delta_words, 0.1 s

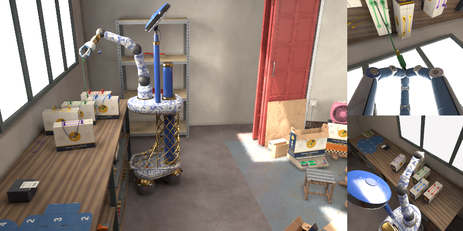R -748 463 2525, -59 71 -40, -30 -64 -70, 0, tips 0 -7 133, 6 5 134, -5 3 134. Base. Camera 1039, 0 36 93, 100 1 0

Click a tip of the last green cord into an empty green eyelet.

R right 3 near 17 ccw 3 open 1t500507495i490493492m509494492 B500500500
